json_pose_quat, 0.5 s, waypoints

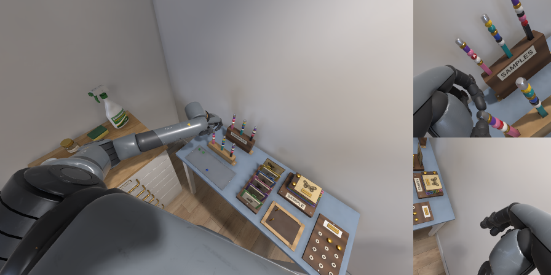R 253 -681 1362, -25 -12 -96, 93 24 -28, 96, tips 17 -13 122, 29 106 123, 6 107 125, -18 107 121. L 596 179 958, 0 1 -100, -92 40 0, 5, tips 17 -31 107, 25 -61 109, 6 -44 75, -13 -40 67. Base. Head 22 53. Camera 119 28 1560, 56 22 -80, 37 -93 0
{"right": {"position": [0.253, -0.681, 1.362], "rotation": [0.066, -0.605, -0.784, 0.126], "gripper": 0.096, "thumb": [0.017, -0.013, 0.122], "index": [0.029, 0.106, 0.123], "middle": [0.006, 0.107, 0.125], "ring": [-0.018, 0.107, 0.121]}, "left": {"position": [0.596, 0.179, 0.958], "rotation": [0.004, -0.548, 0.837, 0.003], "gripper": 0.005, "thumb": [0.017, -0.031, 0.107], "index": [0.025, -0.061, 0.109], "middle": [0.006, -0.044, 0.075], "ring": [-0.013, -0.040, 0.067]}, "base": [0.000, 0.000, 0.000], "head": [0.381, 0.923]}

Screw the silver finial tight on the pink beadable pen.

{"right": {"rotation": [0.064, -0.605, -0.784, 0.123], "index": [0.029, 0.106, 0.124]}, "left": {"position": [0.596, 0.178, 0.957], "rotation": [0.005, -0.546, 0.838, 0.004], "gripper": 0.001, "thumb": [0.019, -0.044, 0.101], "index": [0.024, -0.046, 0.101], "middle": [0.006, -0.044, 0.072], "ring": [-0.013, -0.040, 0.064]}, "head": [0.380, 0.922]}
